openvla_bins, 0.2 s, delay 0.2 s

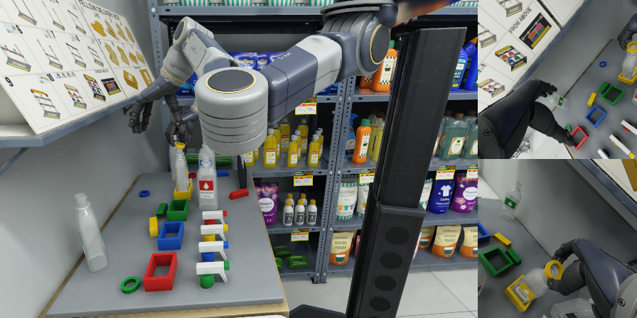R -238 -63 1024, -18 95 27, -89 -5 -45, 36, tips 15 19 124, 25 70 125, 6 70 125, -10 43 56, -22 42 51. L -200 -79 669, 1 93 36, 96 8 -25, 96, tips 15 12 123, 21 -106 124, 4 -106 125, -13 -107 122, -28 -104 102. Base. Camera 563, -1 -93 -36

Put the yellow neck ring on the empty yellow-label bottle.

127 135 130 136 135 110 57 129 128 128 127 127 128 128 128 128 128 128 128 128 128 128 128 128 128 128 128 128 255 128 128 128 128 128 128 128 128 128 128 128 128 128 128 128 128 128 128
